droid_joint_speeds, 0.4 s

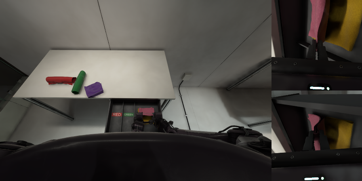R joints 19 45 -93 91 29 -35 -19, 373 -160 830, 63 13 -76, -77 0 -64, 13. L joints -14 -3 -46 74 34 -24 -78, 373 -42 830, 63 -12 -76, -77 0 -64, 4. Torso joints 944. Base. Head 0 58. Camera 122 -2 1641, 53 0 -85, 0 -100 0

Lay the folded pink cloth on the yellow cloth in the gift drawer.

[-0.06, -0.05, 0.08, -0.11, -0.37, 0.00, 0.22, 0.93, -0.01, -0.05, 0.07, -0.13, -0.14, -0.16, 0.08, 0.96, 0.000, 0.000, 0.000, 0.000, 0.00, 0.00]
